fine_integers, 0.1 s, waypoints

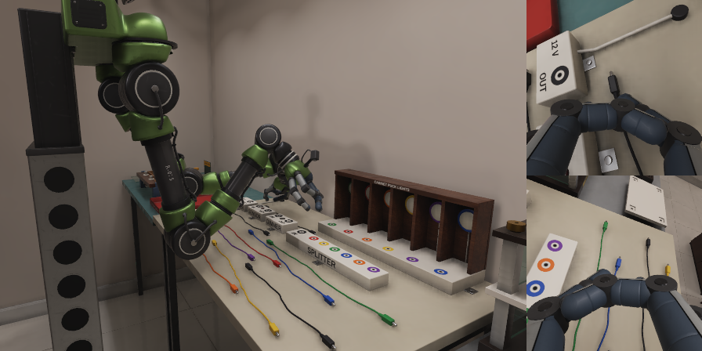R 446 -390 174, -10 -81 -57, -90 -17 40, 0, tips 0 -11 146, 12 -22 97, -12 25 147. L 646 150 43, -3 73 -68, 88 -30 -37, 0, tips 0 11 146, 12 21 98, -12 -24 146. Base. Camera -94 -1077 419, 48 86 -19, 87 -49 0
44572,-38969,17440,18539,-12448,5305,0,0,-1086,14575,1152,-2177,9743,-1152,2454,14662,64639,15004,4297,-20293,-12277,-5012,0,0,1093,14567,1151,2141,9752,-1152,-2433,14624,0,0,0

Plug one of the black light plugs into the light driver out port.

44510,-38934,17487,18541,-12355,5325,0,0,-1143,14548,1152,-2206,9824,-1151,2528,14721,64771,16680,3156,-20299,-12273,-5018,0,0,1100,14609,1151,2167,9776,-1151,-2424,14617,-6,7,2
